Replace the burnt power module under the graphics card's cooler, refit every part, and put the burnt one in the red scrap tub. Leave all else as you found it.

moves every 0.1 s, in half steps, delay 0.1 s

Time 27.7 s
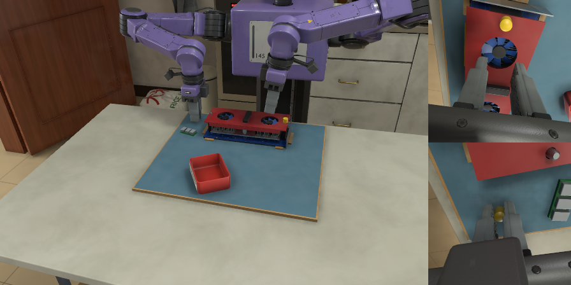C533 R479649516500600500470500405013e425585580 L538627487490599503471500404030e625560498

Le505492505
R500502500
hold
hold
hold
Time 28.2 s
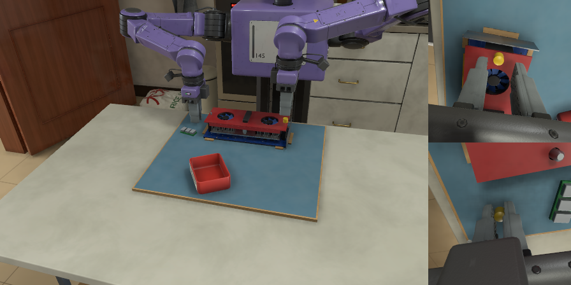C533 R479650516500600500470500405013e425585580 L545628484500600500471500404030e627559499

R500502500500500500512 L502520502
L504538501
L504552501
L502550502
L502536502
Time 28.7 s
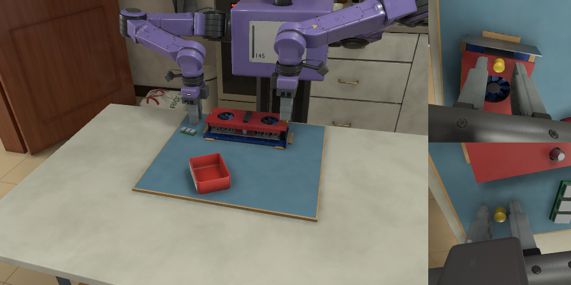C533 R479650516500600500470500405025e425586580 L546633484500600500471500404030e627560498

R500496500 L500520502500500500470
R500480500
R502456500e500494502
R513428494499500496500e504484497
R528408485499500492511e508470488
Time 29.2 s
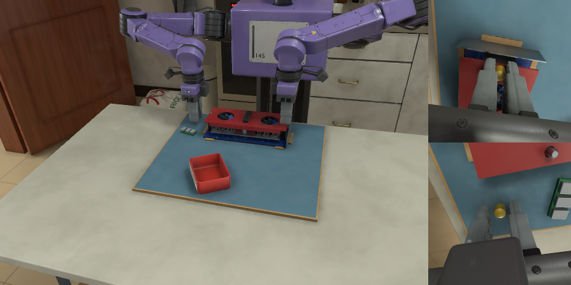C533 R479647516500600500470500405025e425585580 L546636485500600500471500404013e627561497

R552396471496500487500e517456471
R576396458495500483500e523450455
R595416449492500477500e528460442
R608440444492500475500e531472434
R626466433490500469500e535488421
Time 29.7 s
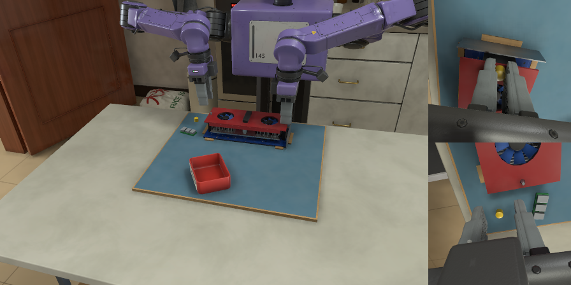C533 R490629510509600497470500405036e428578575 L546636485500600500471500404013e627561497

R643482424490500465500
R652494418489500461500
R649502421487500464500 L500502500500500500500
R630512432488500468500e543524423
R606526445491500473500
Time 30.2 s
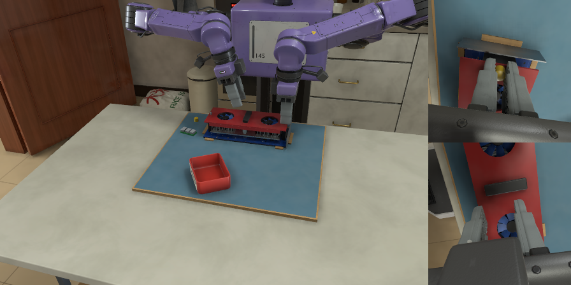C533 R516626496530595491470501404036e436576559 L546636485500600500471500404013e627561497

R574542460492500479500
R546552474
R524554486
R509548494
R504540499
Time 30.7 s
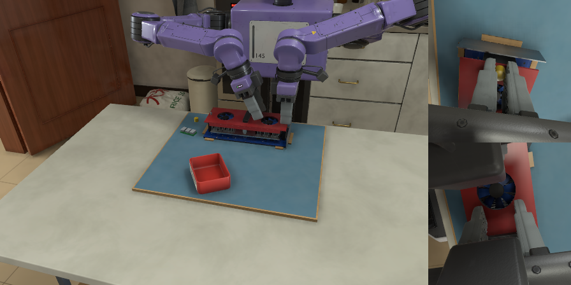C533 R528633490540591488470500404036e442581550 L546636485500600500471500404013e627561497

R500532500
R500530500
hold
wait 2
L500492500
L500482500e503496504
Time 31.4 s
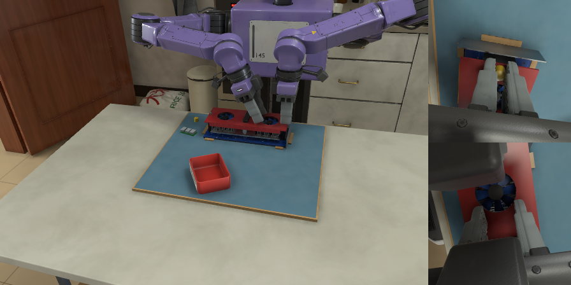C533 R528635489541590487470500405036e441583550 L546636485500600499471499404013e627561497

L500470500e503492506
L500458500e505488507
Re499518496 L500448500
L500464498
L499478494
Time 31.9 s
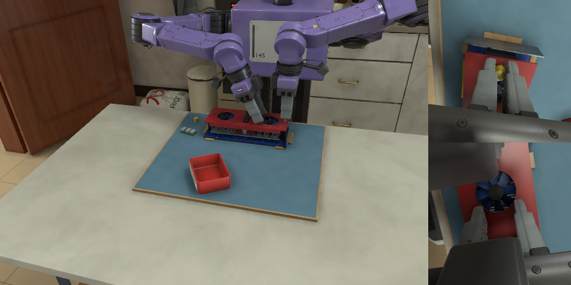C533 R528635489541590487470499405036e441583550 L546631485500600500471500404013e627560498

hold
hold
hold
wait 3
L497502494
L497502492
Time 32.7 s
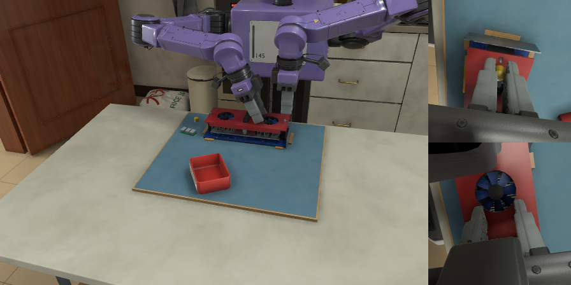C533 R528635489541590487470500405036e441584550 L546628485500600500471500404013e628559499

hold
hold
hold
R500510500 L516502501
R498490500 L536504506
R498466500503506504500 L559518514
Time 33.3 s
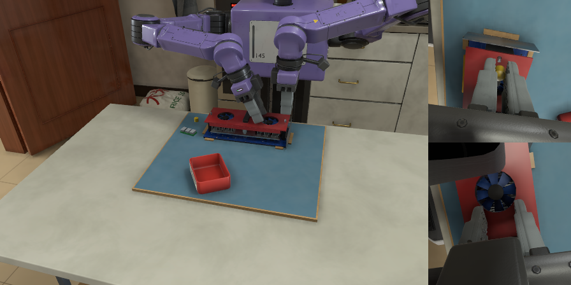C533 R528635489541590487470500405036e441584550 L546628485500600500471500404013e627559499

R496444499503518506500 L575536521
R490438500504544511500e512440508 L584566528
R482452501509570517500e520426509 L586588527e576548505
R476476502516600524500e533412504 L571598522e561552499
R470494503523620524500e551400499 L549594516e540550495
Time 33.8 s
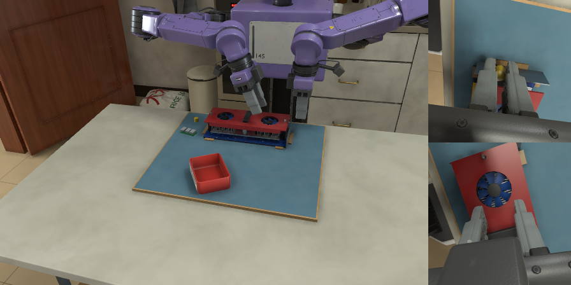C533 R527627489534593483455500411036e443576551 L559636488500600500471500404013e640563501

R467506506529634525500e566400494 L526574510
R465510510534642520500e574406493 L513552504
R466510514537642514500e574420493 L505530503
R472510513536636508500e566436494
R478508512531614505500e550456495 L500506500
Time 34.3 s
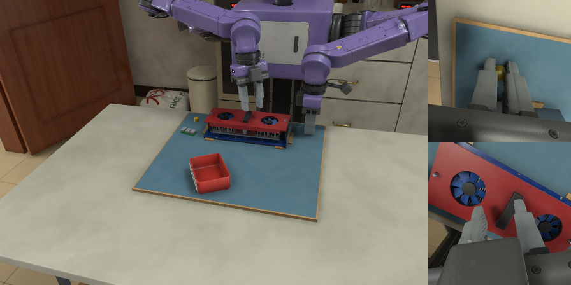C533 R522627491506599486404501473036e454558550 L565649490500600500471500404013e645569500

R485506509525586502500e534474496
R491504506514554500500
hold
R498500502
hold
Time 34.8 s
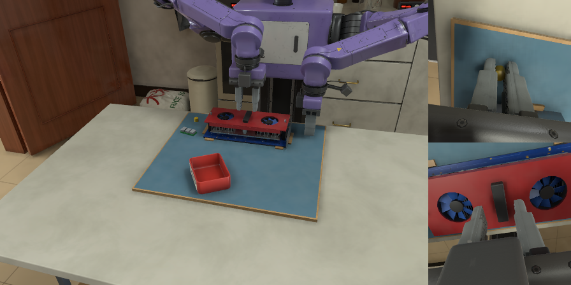C533 R519629492500600500404500529036e461553549 L565650490500600500471500404013e645570500

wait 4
R502500502 L500500502
R503500504 L501500504
hold
hold
hold
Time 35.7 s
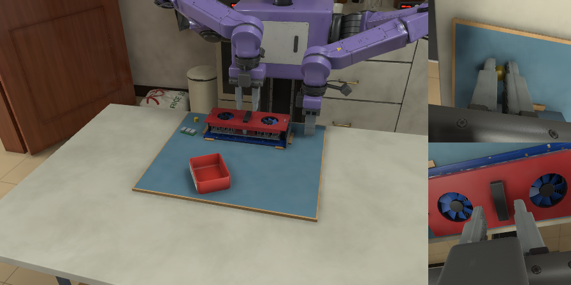C533 R519628493500600500405500530036e461552550 L565650490500600500471500404013e645570500

hold
R498518500 L500500500500500500512
R498534500
R498546502
R498544500
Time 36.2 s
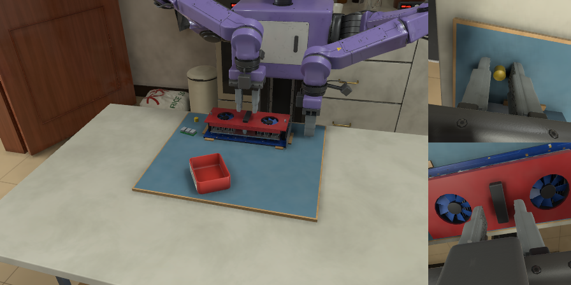C533 R519631493500600500405500530036e461553549 L565650490500600500471500404025e645570500

R500532502
R500518500500500500464 L500496502
L500484502
L500468500
R500500500 L503452495
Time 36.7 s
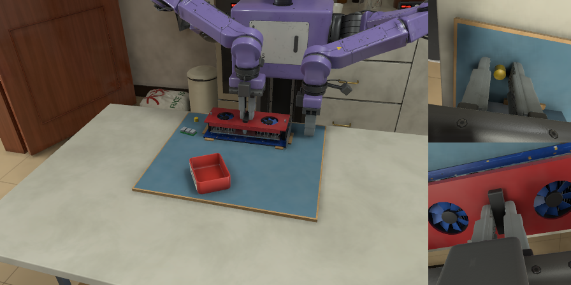C533 R519636493500600500405500530015e461554548 L566649490500600500471500404025e645569500

L512440488
L529430468
L548424449
L565420430e555504535
L576422422
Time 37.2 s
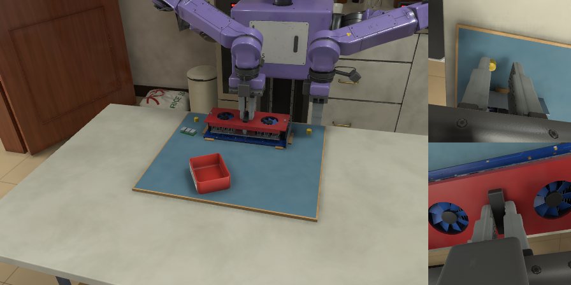C533 R519636493500600500405500530015e461554548 L570637486500600500471500404025e649566504

L569436429
L555452444
L535472465
hold
hold
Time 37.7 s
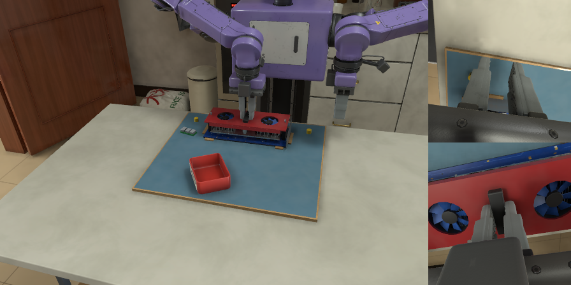C533 R519636493500600500405500530015e461554548 L581627474499600500471500404025e657567509

hold
hold
R500486500
R498472500e497494507
R496452501e494488513
R491442504
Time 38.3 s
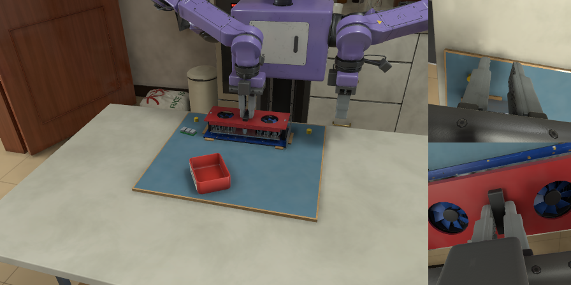C533 R519634493500600500404500530015e461554548 L581626474500600500471500404025e657567510

R469446510
R444454518
R406470531e434502562
R377482540e415514580
R352492546e403528594
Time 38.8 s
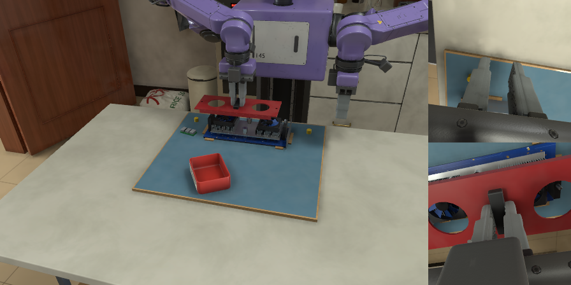C533 R510625496500600500405500530015e456551555 L581627474500600500471500404025e657567509

R340498551e403538605
R335502554e406548610
R333506554e414558613
R333514556e424566611
R335522554e434574607
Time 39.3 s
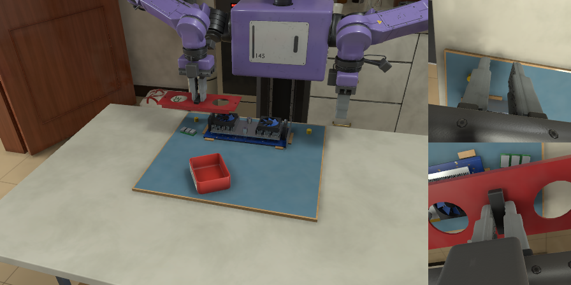C533 R480625505501600499405501530015e437559574 L581626474500600500471500404025e657567510

R341530553e445580601
R344540550e454588594
R348552549
R352562547
R364572544
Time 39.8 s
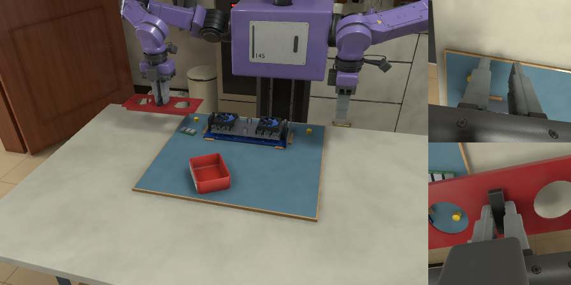C533 R451631514501600499404501530015e426574593 L581626474500600500471500404025e657567509

R379576540
R410576530
R439568521
R468556512
R485542505
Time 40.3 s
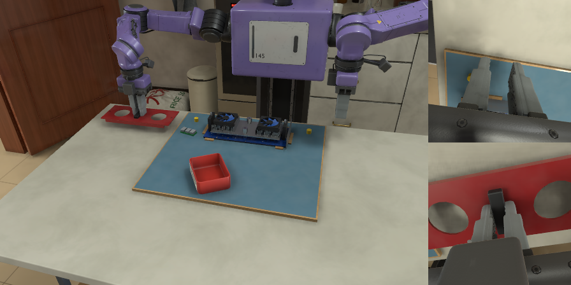C533 R432645520501600500405501530015e424587604 L581626474500600500471500404025e657567509

R494526503
hold
hold
hold
hold
R500500500500500500512 L491500504500512500500
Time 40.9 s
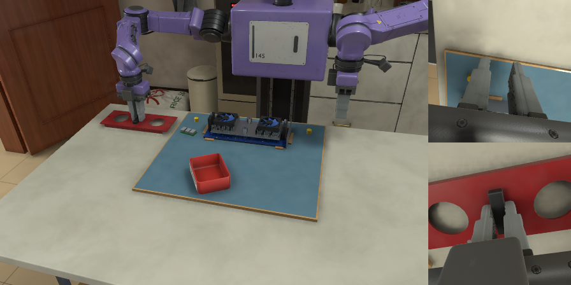C533 R430649521500600500405500530015e424589604 L581626474500600500471500404025e657567509

L477500510500528500503
L456500518500558500500
L436500528500582500500e460500468
L421500534500604500500e449502462
R500496500 L412500540500614500500e440506458
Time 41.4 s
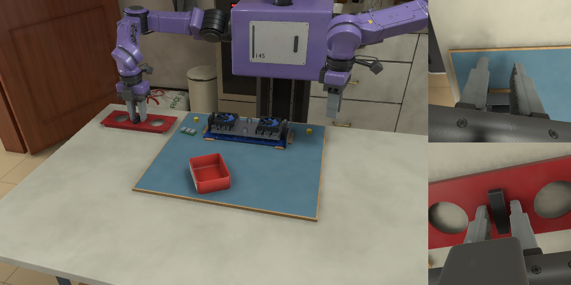C533 R430649521500600500405500530027e424589604 L575626477500600500445500416028e654567507

R500482500 L408500541500620500500e433508457
R502462500500498500500 L406500541500622500500e429512456
R508448497500488500500 L406500541500622502500
R515442495500474500500 L406500541500622502500
R531444490502448500500 L406502541500622502500
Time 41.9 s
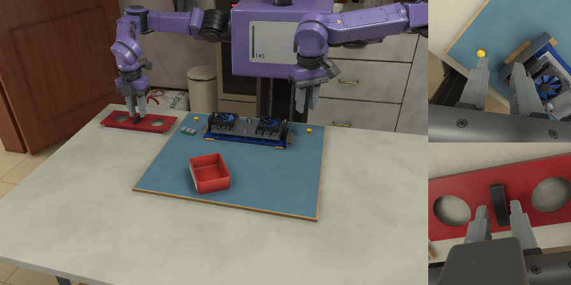C533 R431644521500600500404500527027e424588604 L557626484501600500402501479028e641568499

R546446486502422500500 L406504543500622502500e416526464
R560452481502398500500 L406510543500622500500e413536465
R571456477500380500500 L408516543500622500500e411544467
R577460476500370500500 L408522541500622500500e408548472
R579462476500366498500 L408526541500622502500e411552477
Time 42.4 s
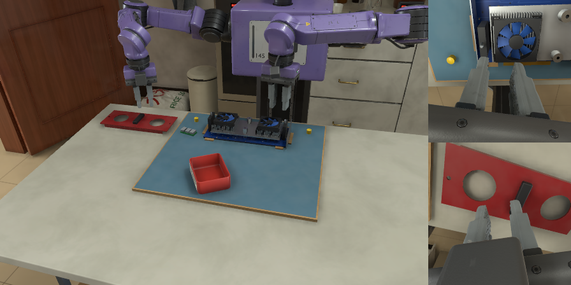C533 R440634518500600500404500472027e424582600 L540628492501600500417501555028e625572492

R577462476500366498500 L410530540500618502500e407560482
R575464477500370498500 L413532538500612502500
R564470481500390500500e508478462 L428528531500592502500
R548478485500416500500e505488471 L447522524500570502500
R531486490500450500500 L468514516500542502500
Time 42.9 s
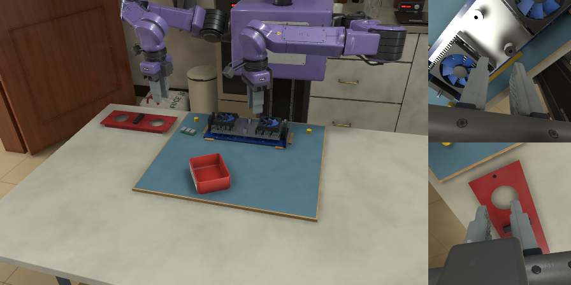C533 R454628513500600500455500411027e426576593 L524633499500600500474500597028e608583489

R515494495 L485508509500522500500
R508498499500490500500
R502500500 L498500500
hold
hold
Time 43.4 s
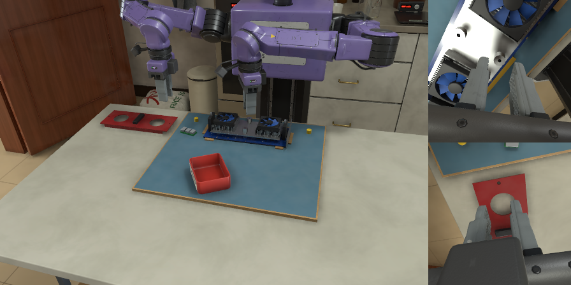C533 R457627512500600500470500405027e426575590 L521635500500600500488500599028e604586489

L500502500500512500500
L500506500500526500500
L500512500500544500500
L500518500500554500500
L500528500500546500500
L502538500500532500500e501546496
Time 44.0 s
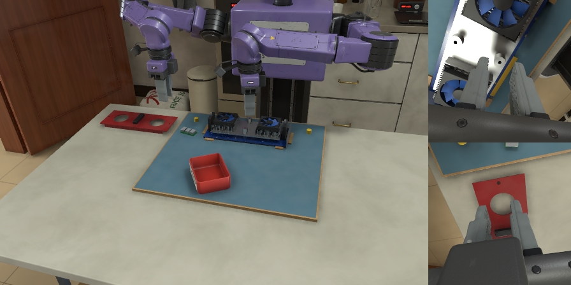C533 R457627512500600500470500405027e426575590 L521636500500600500505500600028e603588488

Re500500500 L500542500e502542498
L500538500
L500528500
L500514500500502500472
hold
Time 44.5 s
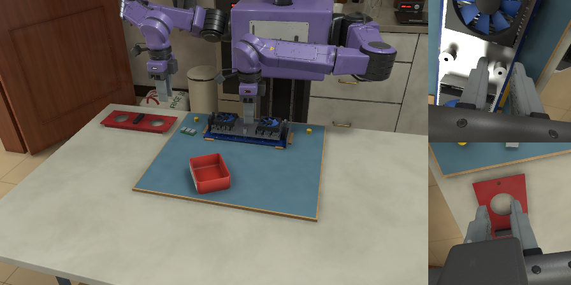C533 R457627512500600500470500405027e426575590 L521643500500600500519500598028e603595488

hold
hold
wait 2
L502502500500450500500
L502502500500402500500e506462501
L502502500500356500500
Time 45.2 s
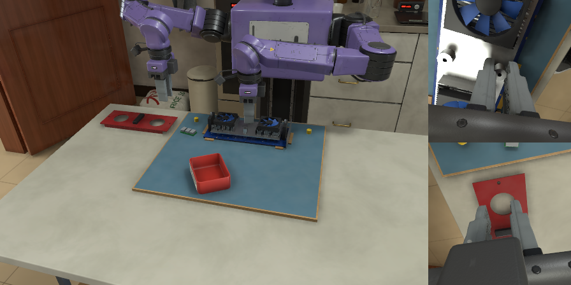C533 R457627512500600500470500405027e426575590 L521643500500600500511500599015e603595488

L500502500500338500500e505438505
L500502500500332500500
L500502500500330500500e498436511
L500502500500330500500
L500502500500330500500e495436515
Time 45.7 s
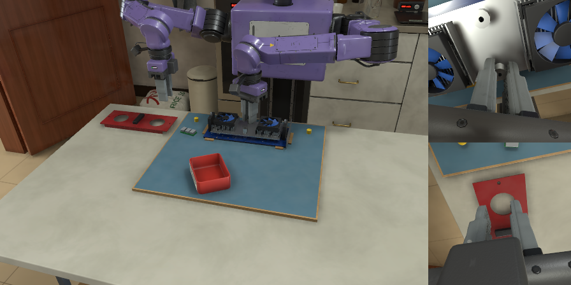C533 R457626512500600500470500405027e426575590 L521643500500600500420500560014e604583489

L500502500500330500500
L500502500500330500500e490436522
L500502500500330500500
L500502500500328500500e485434529
L500502500500328500500
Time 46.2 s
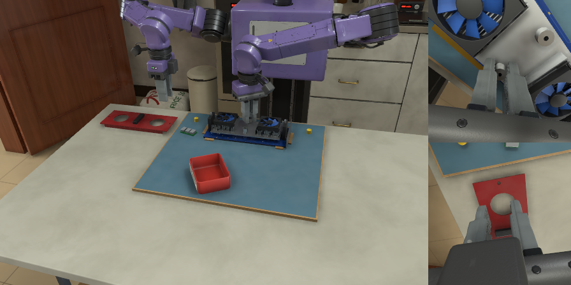C533 R457627512500600500470500405027e426575590 L521643500499600500410499456014e603571493

L500502500502328500500e480434536
L500502500502330500500
L500502500502330500500e473436545
L500502500500330498500
L500502500500330498500e467438555
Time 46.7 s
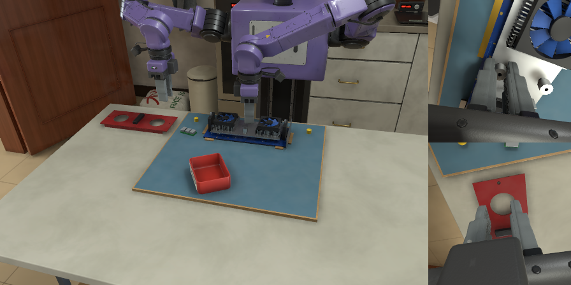C533 R457627512500600500470500405027e426575590 L521643500499600500500500400014e599558500

L500502500500330498500
L500502500500330500500
L500502500500330500500e459448568
L500502500500330500500
L500502500500330500500
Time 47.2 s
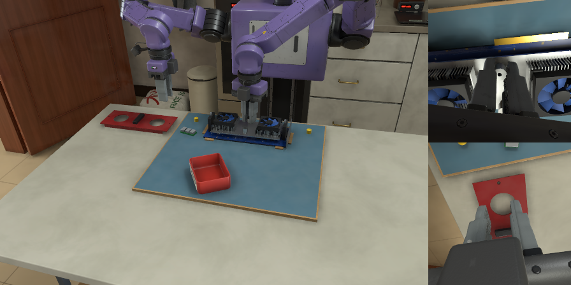C533 R457627512500600500470500405027e426575590 L521643500500600500589500455014e593546511

L500502500500338500500e456464573
L500502500500378500500
L500502500500426500500
hold
hold
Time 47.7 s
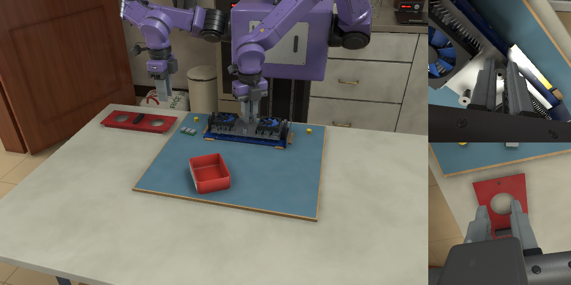C533 R457626513500600500470500405027e426575590 L521643500500600500593500537014e586540523

hold
hold
L500502500500502500510
L500502500500502500507
hold
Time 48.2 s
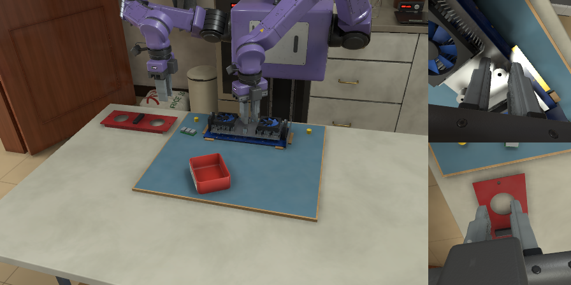C533 R457626512500600500470500405027e426575590 L521643500500600500592500540024e585540523

hold
L500498502500510500500
L500498502500548500500
L500500500500596500500e527518457
L500500500500634500500
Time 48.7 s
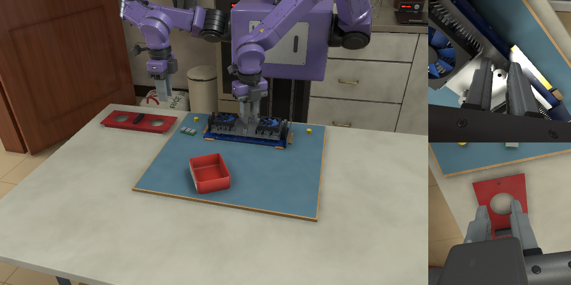C533 R457626512500600500470500405027e426575590 L521643500500600500595500530021e586540523

L500500500500656500500e542540428
L500500498498662500500
L500500498498664500500e542552428
L500500498498664500500
L500500500500666500500
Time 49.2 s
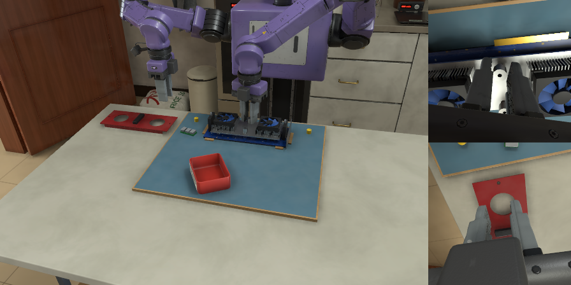C533 R457626512500600500470500405027e426575590 L521643500500600500577500436021e593546511

L502500500500666500500e534562441
L502500500500666500500
L500500498500664500500e529570448
L500500498500664500500
L500500498500664500500e521570458
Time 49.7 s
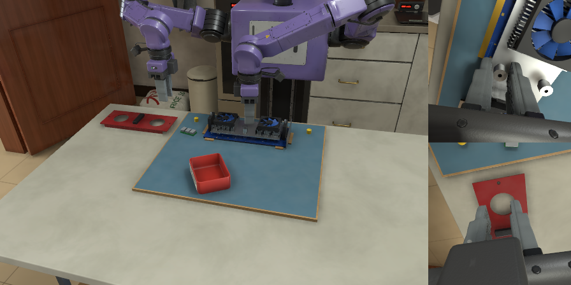C533 R457627512500600500470500405027e426575590 L521643500500600500480500402021e599558500

L500500500498666500500
L500500500498666500500e516570467
L500500500498666500500
L502500500500666500500e512572474
L500500500500666500500
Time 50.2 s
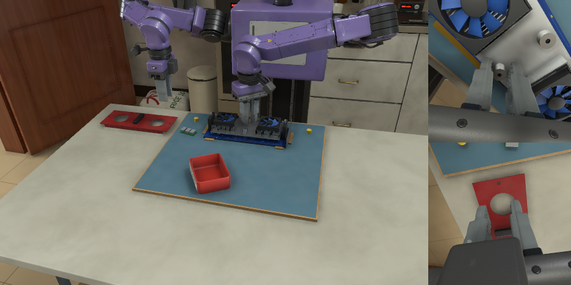C533 R457627512500600500470500405027e426575590 L521643500500600500404500471021e603570493

L502500500500666500500e509570480
L500500500500666500500
L500500500500666500500e506568487
L500500500500658500500
L500502500500618500500
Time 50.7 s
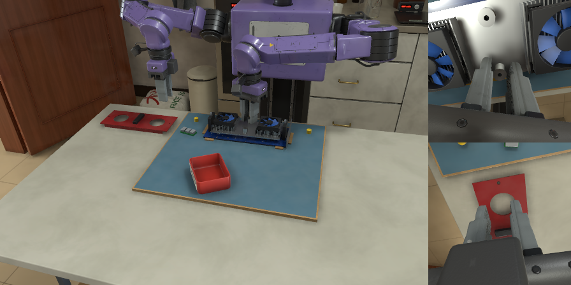C533 R457627512500600500470500405027e426576590 L521643500500600500429500570021e604583489

L500500500500570500479
L500500500
L500500500
hold
L500500500500494500500
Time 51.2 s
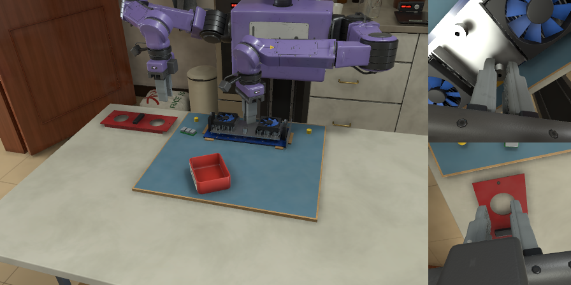C533 R457626512500600500470500405027e426576590 L521643500500600500463500593014e604588488

L500500500500454500500e500490500
L500500500500408500500
L500500500500368500500e497454507
L500500500500348500500
L500500500500340500500e498436514
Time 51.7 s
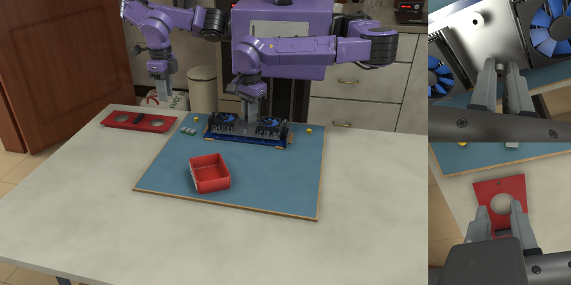C533 R457626512500600500470500405027e426575590 L521643500500600500427500568014e604585489

L500500500500338500500
L500500500500338500500e493436519
L500500500500338500500
L500500500500338500500e488436524
L500500500500336500500
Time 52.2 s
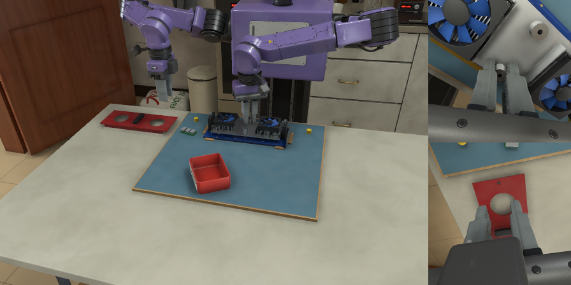C533 R457626512500600500470500405027e426575590 L521643500500600500404500471014e603573492

L500500500500336500500e483436531
L500500500500336500500
L500500500500338500500e478438538
L500500500500338500500
L500500500500338500500e474440547
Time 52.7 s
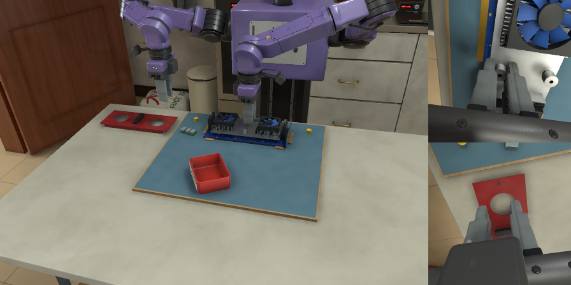C533 R457627512500600500470500405027e426575590 L521643500500600500478500402014e600560498

L500500500500338500500
L500500500500338500500
L500500500500338500500e464444561
L500500500500336500500
L500500500500336500500
